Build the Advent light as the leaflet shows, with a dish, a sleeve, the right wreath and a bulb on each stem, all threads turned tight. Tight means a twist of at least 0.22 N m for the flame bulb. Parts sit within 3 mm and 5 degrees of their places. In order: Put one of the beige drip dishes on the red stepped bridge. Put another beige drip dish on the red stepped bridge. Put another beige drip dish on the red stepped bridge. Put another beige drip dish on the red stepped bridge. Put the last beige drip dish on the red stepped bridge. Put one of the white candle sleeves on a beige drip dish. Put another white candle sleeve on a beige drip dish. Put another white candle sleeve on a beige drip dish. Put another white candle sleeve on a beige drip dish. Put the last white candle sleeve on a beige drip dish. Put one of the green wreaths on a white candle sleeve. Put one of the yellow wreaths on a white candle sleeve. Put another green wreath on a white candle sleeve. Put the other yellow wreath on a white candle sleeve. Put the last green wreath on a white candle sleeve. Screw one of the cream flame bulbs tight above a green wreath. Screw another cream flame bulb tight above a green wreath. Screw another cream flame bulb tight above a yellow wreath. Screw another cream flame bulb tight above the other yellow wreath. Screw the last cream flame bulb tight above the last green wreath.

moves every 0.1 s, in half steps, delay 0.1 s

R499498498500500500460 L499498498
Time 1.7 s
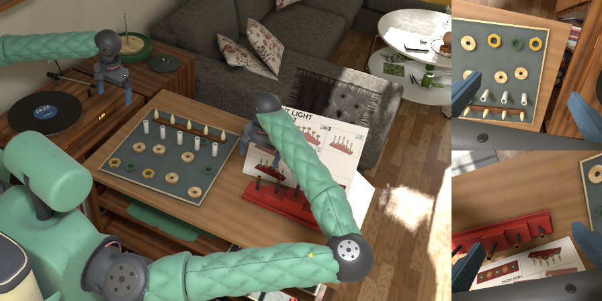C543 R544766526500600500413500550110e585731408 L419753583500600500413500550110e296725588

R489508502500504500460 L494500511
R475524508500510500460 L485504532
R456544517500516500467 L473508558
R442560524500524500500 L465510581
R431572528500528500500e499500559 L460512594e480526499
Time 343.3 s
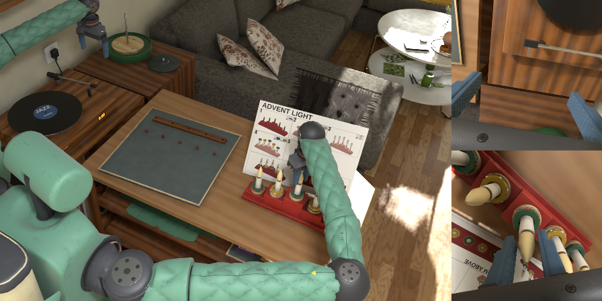C543 R584797533500600500411500455028e590754406 L382768679500600500413500550110e294740591

R500496497500494500500
R500496497500458500500
R499496498500420500500
R499498498500402500500e501500513
R499498498500400500500
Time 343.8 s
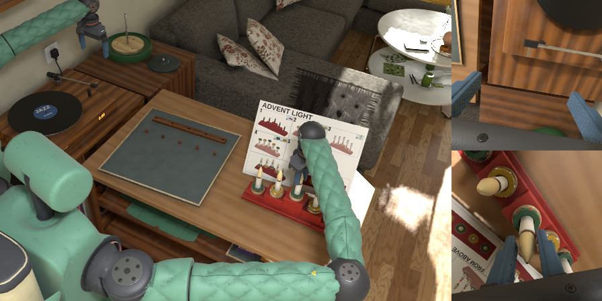C543 R584797532500600500429500429026e590755406 L382768679500600500413500550110e294739591

R499496498500400500500
R499498498500398500500
R500498497500398500500e501502513
R500498497500402500500
R499496498501400502500
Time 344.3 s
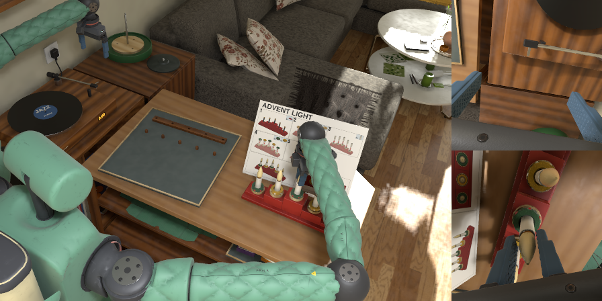C543 R585797532500600500517500401026e590755406 L382768679500600500413500550110e294739591

R499498498501398502500
R499496498500400500500e501500513
R499498498500400500500
R499496498500398500500
R500498497500400500500
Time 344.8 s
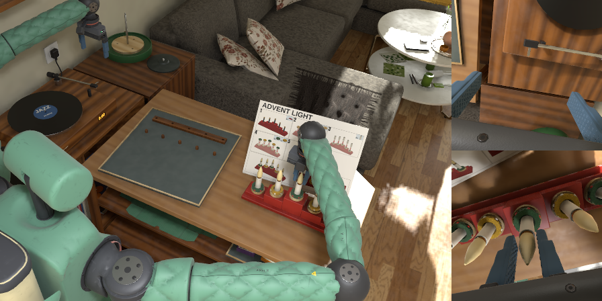C543 R584797533500600500590500457026e590756406 L382768679500600500413500550110e294739591

R499498498500402500500e501502513
R499496498500400500500
R499496498500400500500
R500498497501398502500e501506513
R500496497501400502500
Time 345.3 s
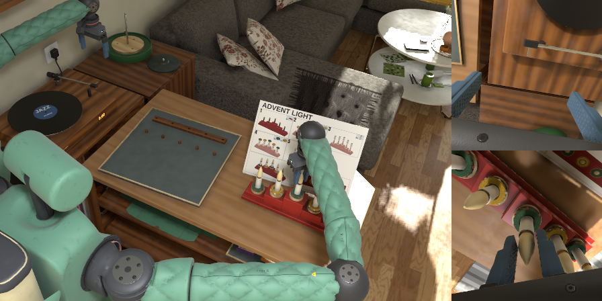C543 R584797532500600499587500549026e590757407 L382768679500600500413500550110e294739591

R499496498500404500500
R499498498500444500500e500500516
R499498498500482500500
hold
R499496498500500500483
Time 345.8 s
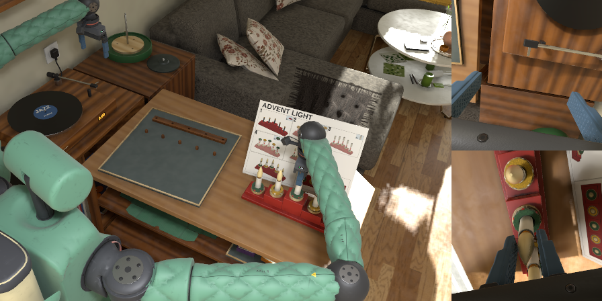C543 R585797532500600500541501591026e590757407 L382768679500600500413500550110e294739591

hold
hold
hold
R499498498500508500500
R499498498500542500500
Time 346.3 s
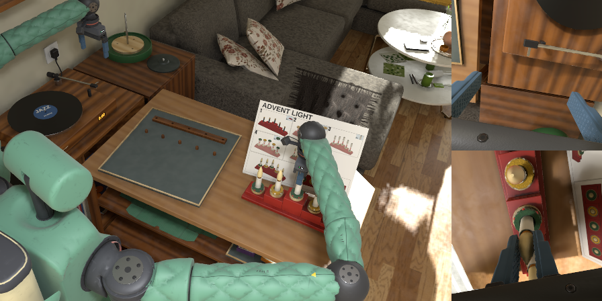C543 R584797532500600500541500591018e590757407 L382768679500600500413500550110e294739591

R499498498500578500500
R499498498500592500500e501500513
R499498498500596500500
R499498498500598500500
R499498498500596500500e499494511
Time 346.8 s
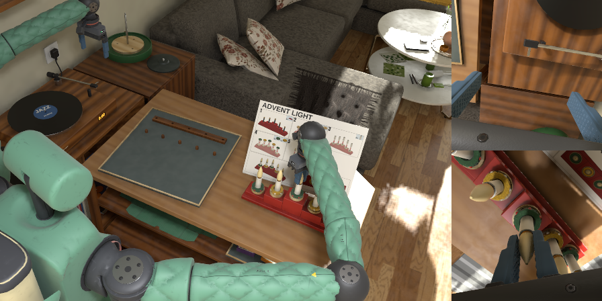C543 R584797532500600500589500545018e590757406 L382768679500600500413500550110e294739591

R499498498500596500500
R499498498500596500500
R499498498500596500500
R499498498500598500500
R499498498500594500500e501496513
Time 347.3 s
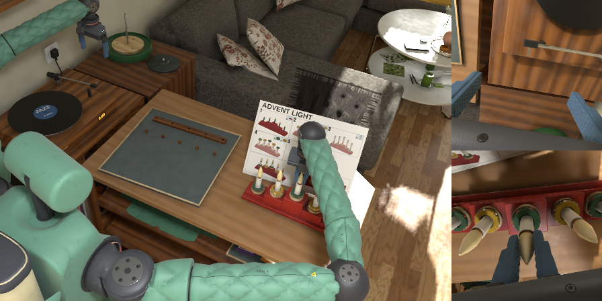C543 R585797532500600500590500456018e590756406 L382768679500600500413500550110e294740591

R499498498500590500500
R499498498500572500500
R499498498500552500500
R499498498500540500500
R499498498500540500500
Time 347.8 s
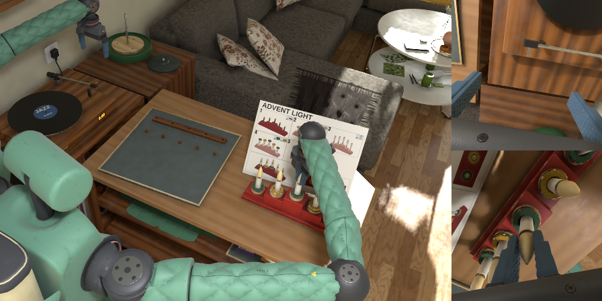C543 R585797532500600500537500407018e590756406 L382768679500600500413500550110e294739591

R499498498500540500500e500498516
R499496498500540500500
R499496498500540500500
R499496498500538500500
R499496498500524500500
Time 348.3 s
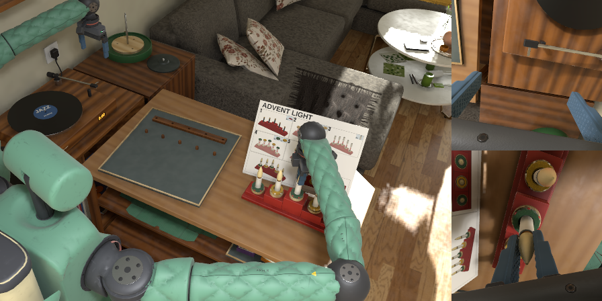C543 R585797532500600500497500400018e590756406 L382768679500600500413500550110e294739591

hold
hold
R499496498500502500518
hold
hold
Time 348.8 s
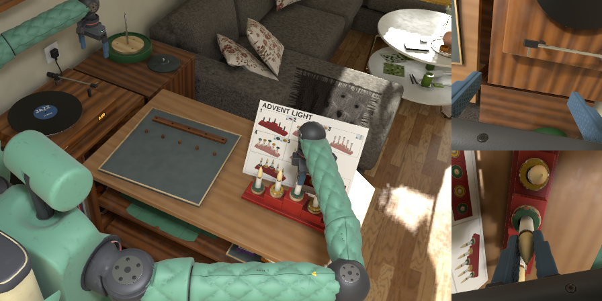C543 R585797532500600500491500400024e590756406 L382768679500600500413500550110e294739591

hold
R499494498
R499476498
R499452498
R496426501e497472521
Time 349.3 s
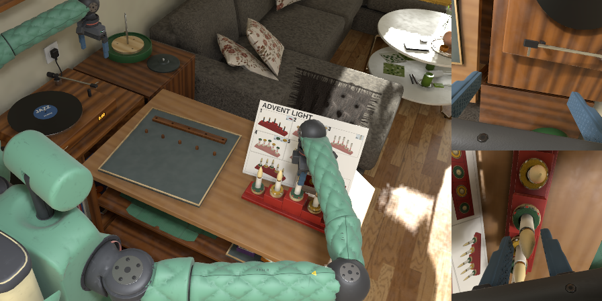C543 R584794532500600500490500400036e590755406 L382768679500600500413500550110e294739591

R488412505502500499530
R462420520
R437438537500500500500
R422464547
R423482546
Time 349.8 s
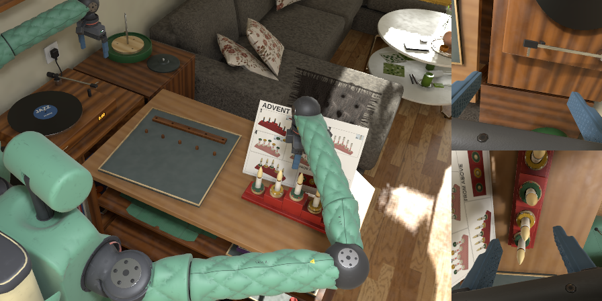C543 R575775538500600500490500400066e589748413 L382768679500600500413500550110e294739591

R440490534e493484559
R460494521
R480494507
R494498500
hold
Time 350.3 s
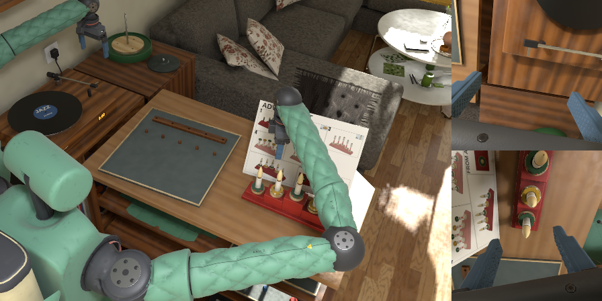C543 R563774545500600500490500400066e588744423 L382768679500600500413500550110e294739591

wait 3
R500498497
hold
R502498496
hold
hold
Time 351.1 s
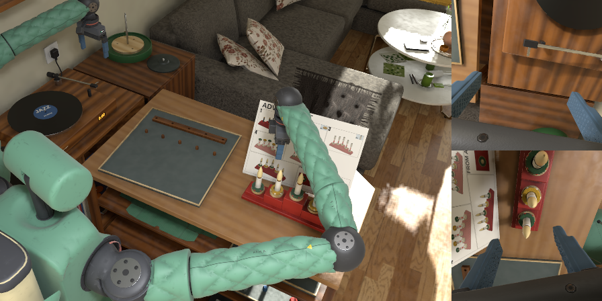C543 R563774545500600500490500400066e588744423 L382768679500600500413500550110e294739591

hold
hold
hold
hold
hold
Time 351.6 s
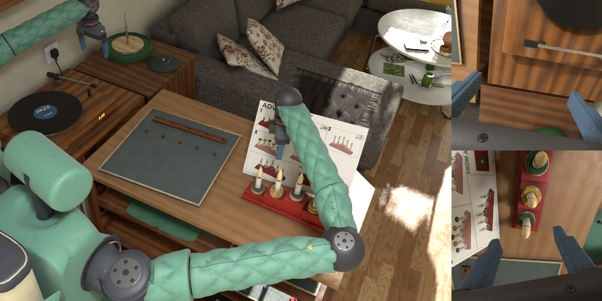C543 R563774545500600500490500400066e588744423 L382768679500600500413500550110e294739591

hold
hold
hold
hold
hold
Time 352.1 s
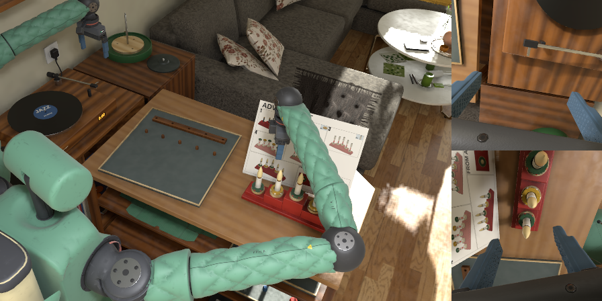C543 R563774545500600500490500400066e588744423 L382768679500600500413500550110e294739591

done
